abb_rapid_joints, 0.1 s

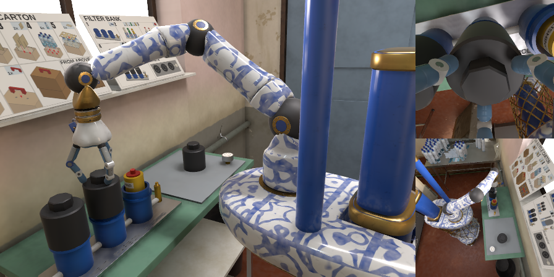R joints 0 50 69 91 -49 73 -164, 427 336 208, 1 0 -100, -49 -87 0, 62, tips 0 -39 146, 33 20 146, -34 19 146. Torso joints 566. Base. Camera -276 679 541, 64 -70 -32, -75 -66 -5
MoveAbsJ [0.0,50.2,68.7,91.2,-48.9,72.9,-163.8], vmax, fine, tool0;
g_MoveTo 62.0;
Set_thumb [0.0,-39.0,146.4];
Set_index [33.3,19.9,146.1];
Set_middle [-34.1,19.2,146.2];
Set_torso [565.6];
Set_base [0.0,0.0,0.0];

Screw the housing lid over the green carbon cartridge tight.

MoveAbsJ [-0.2,50.2,68.6,91.2,-49.0,72.9,-163.9], vmax, fine, tool0;
g_MoveTo 61.9;
Set_thumb [0.0,-39.1,146.3];
Set_index [32.7,19.5,146.2];
Set_middle [-34.7,19.8,145.9];
Set_base [0.1,-0.2,0.0];
